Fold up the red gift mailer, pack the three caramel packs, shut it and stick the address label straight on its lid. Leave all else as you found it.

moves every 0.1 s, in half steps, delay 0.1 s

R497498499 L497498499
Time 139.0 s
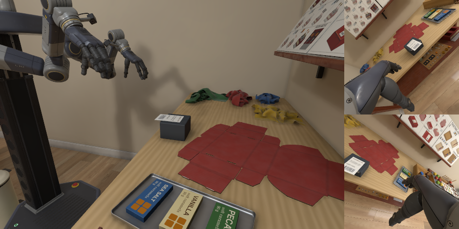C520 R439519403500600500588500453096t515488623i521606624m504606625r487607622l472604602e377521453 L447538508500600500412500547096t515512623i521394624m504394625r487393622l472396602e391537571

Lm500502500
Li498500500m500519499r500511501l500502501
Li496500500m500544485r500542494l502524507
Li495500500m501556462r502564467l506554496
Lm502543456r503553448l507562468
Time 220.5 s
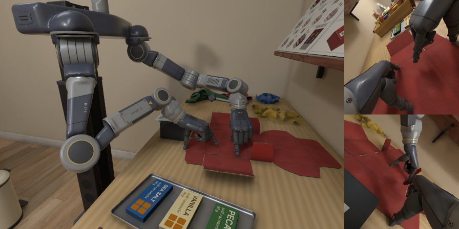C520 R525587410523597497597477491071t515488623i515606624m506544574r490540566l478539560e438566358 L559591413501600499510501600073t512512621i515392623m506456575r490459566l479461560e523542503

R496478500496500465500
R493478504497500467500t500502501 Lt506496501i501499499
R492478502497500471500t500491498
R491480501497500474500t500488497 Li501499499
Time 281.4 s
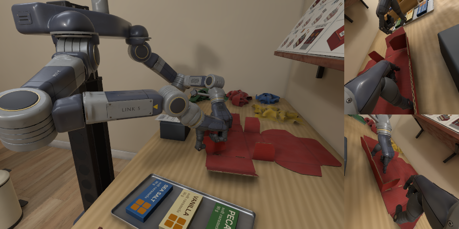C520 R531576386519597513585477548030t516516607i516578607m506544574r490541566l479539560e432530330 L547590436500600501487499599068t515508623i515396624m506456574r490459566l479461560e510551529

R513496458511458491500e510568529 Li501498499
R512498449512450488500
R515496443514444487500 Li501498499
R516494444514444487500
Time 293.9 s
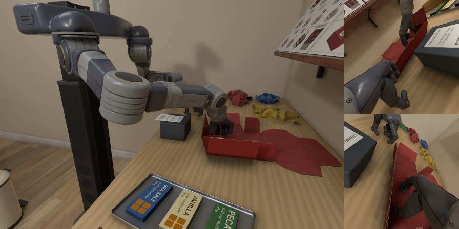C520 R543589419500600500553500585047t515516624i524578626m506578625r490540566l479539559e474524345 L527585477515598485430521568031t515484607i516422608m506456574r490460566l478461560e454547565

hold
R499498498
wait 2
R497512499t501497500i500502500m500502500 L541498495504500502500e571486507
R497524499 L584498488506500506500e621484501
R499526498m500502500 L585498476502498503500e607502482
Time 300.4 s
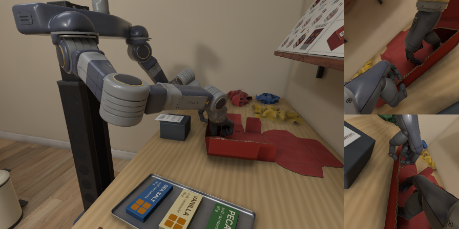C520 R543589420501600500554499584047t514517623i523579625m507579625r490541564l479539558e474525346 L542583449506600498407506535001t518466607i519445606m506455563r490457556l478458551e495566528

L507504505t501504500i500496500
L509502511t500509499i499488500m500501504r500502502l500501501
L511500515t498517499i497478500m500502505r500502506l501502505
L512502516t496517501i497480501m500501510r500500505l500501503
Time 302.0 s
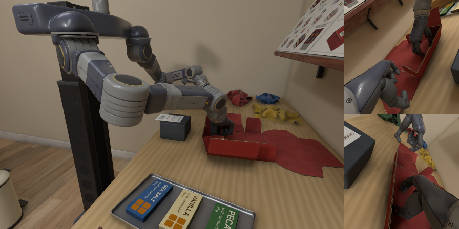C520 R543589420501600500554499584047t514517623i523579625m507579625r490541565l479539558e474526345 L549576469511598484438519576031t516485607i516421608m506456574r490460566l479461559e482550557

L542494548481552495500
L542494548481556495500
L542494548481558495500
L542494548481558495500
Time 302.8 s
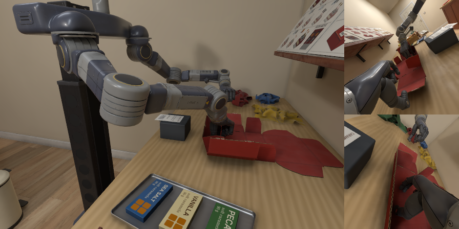C520 R543589420501600500554499584047t514517623i523579625m507579625r490541565l479539558e474525345 L566576488493587452511549587031t516485607i516421608m506456574r490460566l479461559e502544548

L502508499498502501500
hold
hold
L500520496506500499500e501498502
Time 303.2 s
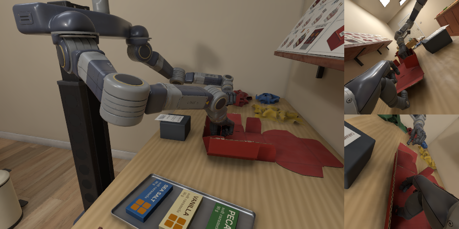C520 R543589420501600500554499584047t514517623i523579625m507579625r490541565l479539558e474525345 L567579488489585448516553583031t516485607i516421608m506456574r490460566l479461559e506544545

L499536491510500497500e502500499
L500534488
L499524487
L495512484
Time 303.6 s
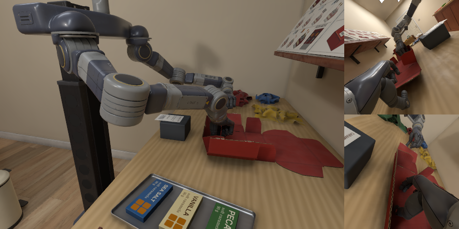C520 R543589420501600500554499584047t514517623i523579625m507579625r490541565l479539558e474525345 L567585486491587451517550585031t516485607i516421608m506456574r490460566l479461559e506545544

L494500482
L497496488
hold
hold
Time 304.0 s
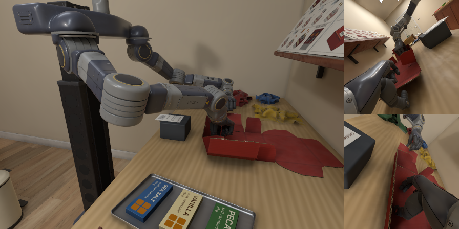C520 R543589420501600500554499584047t514517623i523579625m507579625r490541565l479539558e474525345 L566586483491587451517549585031t516485607i516421608m506456574r490460566l479461559e506546543

hold
Lt500495499i500505500
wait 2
Lt501496500i501505500
Li501505500
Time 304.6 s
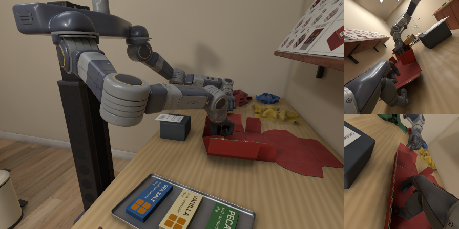C520 R543589420501600500554499584047t514517623i523579625m507579625r490541565l479539558e474525345 L566586483491587451517549585025t516481606i516426608m506456574r490460566l479461559e506546543

Li501505500
Lt500498500i500505500
Li500505500
Lt500497500i500505500
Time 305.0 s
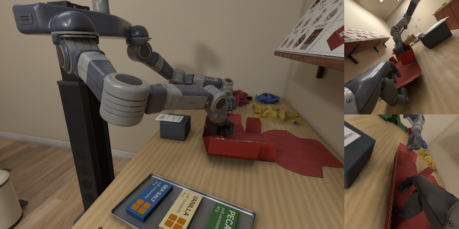C520 R543589420501600500554499584047t514517623i523579625m507579625r490541565l479539558e474525345 L566586483491587451517549585019t517477607i517432608m506456574r490460566l479461559e506546543

Lt501496500i501505500
Lt501496500i501505500
Lt501496500i501505500
Lt500496500i500505500
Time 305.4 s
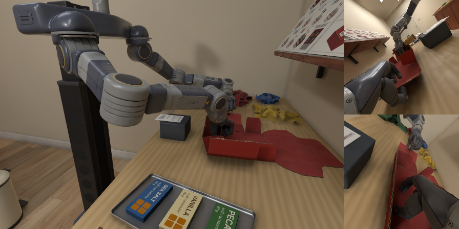C520 R543589420501600500554499584047t514517623i523579625m507579625r490541565l479539558e474525345 L566586483491587451517549585012t517474607i518438608m506456574r490460566l479461559e506546543

Lt500496500i500505500
Lt500496500i500505500
Lt500496500i501505500
Lt500496500i501505500
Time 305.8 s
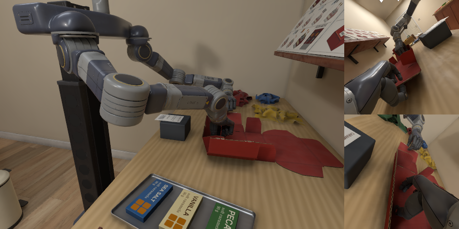C520 R543589420501600500554499584047t514517623i523579625m507579625r490541565l479539558e474525345 L566586483491587451517549585004t517469607i518443608m506456574r490460566l479461559e506546543

Lt500496499i501504499
Lt500496499
Lt500497498i500504498
Lt501491495i501510494m500500497r500500498l500499498
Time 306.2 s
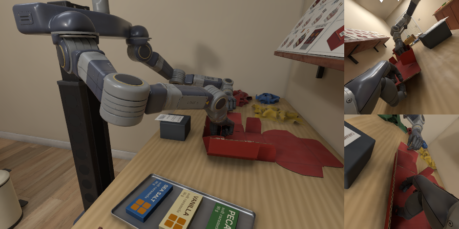C520 R543589420501600500554499584047t514517623i523579625m507579625r490541565l479539558e474525345 L566586483491587451517550585000t517466607i519447608m506457574r490460566l479461559e506546543

Lt502485491i503515489r500500497l501500497
Lt502484490i503516488m500500497
L500498500t502482490i501517488m500500497r500500497l501499497
L501488497506498499500i503516489m500500497r500500497l501500498
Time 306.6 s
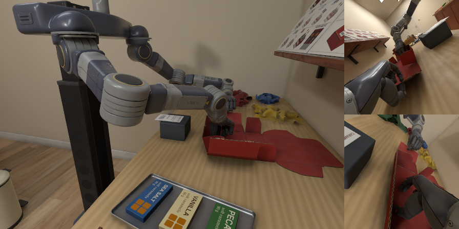C520 R543589420501600500554499584047t514517623i523579625m507579625r490541565l479539558e474525345 L566586483490587451517550585000t517465606i520448607m506456571r490460563l479461557e506546543

L500474493512498497500t503483490m500500497l500500498
L497462483520500495500m500500497r500500497l500500498
L495450471528500496500e510462522
L492442458534498494500m500500497r500499497l500499498
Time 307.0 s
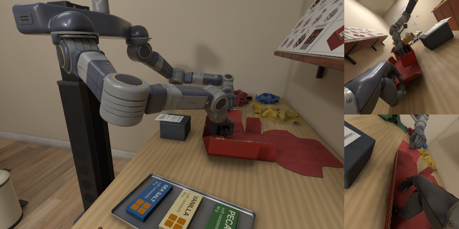C520 R543589420501600500554499584047t514517623i523579625m507579625r490541565l479539558e474525345 L565581481492591458518542589000t517464606i519448608m506456568r491460560l479461554e505544545

L488442444537498492500
L487448434539500491500t503486492m500500497r499499498l500499498
L485458430539500491500e549434476
L485470430537500492500e550432466
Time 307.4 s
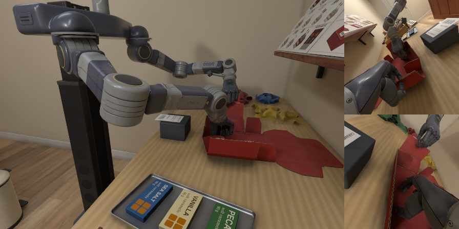C520 R543589420501600500554499584047t514517623i523579625m507579625r490541565l479539558e474526345 L563570470497599485519516597000t517463605i519449608m507456565r490459557l479459552e512532547

L485480430534500494500i504516487m500499499r500498499l500499499e549440453
L485490435533500493500e546448443
L486498436531500494500e542452436
L489500453523500496500
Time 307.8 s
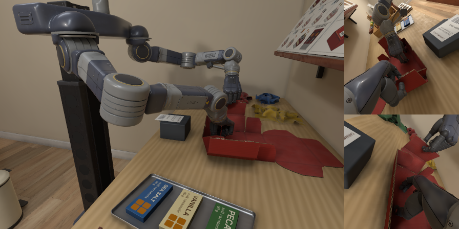C520 R543589420501600500554499584047t514517623i523579625m507579625r490541565l479539558e474525345 L560565457502599513518487597000t517463605i519449608m507455563r490458556l478458551e523519537

L496502477
L500502496
hold
hold
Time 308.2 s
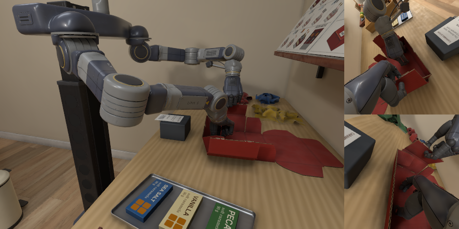C520 R543589420501600500554499584047t514517623i523579625m507579625r490541565l479539558e474525345 L559564451504597523518476596000t517463605i519449608m507455563r490457556l478458551e527514530

hold
L508502530486502504500t501493497i502509494
L514500559474502506500t499500500i500501500
L516506572467500507500t500502500i500499500
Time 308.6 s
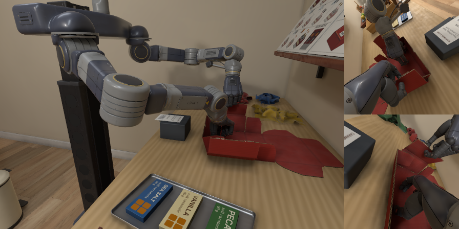C520 R543589419501600500554499584047t514517623i523580625m507579625r490541565l479539558e474525345 L559564453504598519518480596000t517463605i519449608m507455563r490457556l478458551e525515532

L517512569467500507500t500503500i499497500e453550558
L516516563466500506500t500504500i499496500e454550545
L514518556465500507500t500508502i499488500m500500502r500501502l500501501e457550534
L512514553469500506500t499514501i498482499m500503504r500503503l501503503
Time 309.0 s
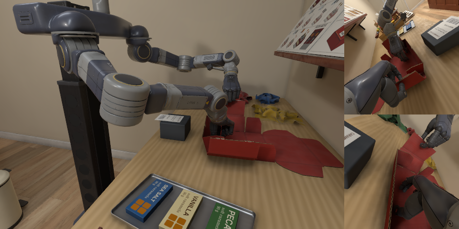C520 R543589420501600500554499584047t514517623i523579625m507579625r490541565l479539558e474525345 L562566467499600494519506598000t517466605i519446609m507455563r490457556l478458551e515527545

R493528495 L512502549475500505500t497519507i498478499m500502508r500502506l500501504
R494518494 L509468539484500505500t498512503i498484499m500501507r500501504l500501503
R498506492499502503500e499496498 L511440523492500502500t499506500m500499506r500500503l500500506
R498496492e501490497 L534458475499496494500m500499504r500500502
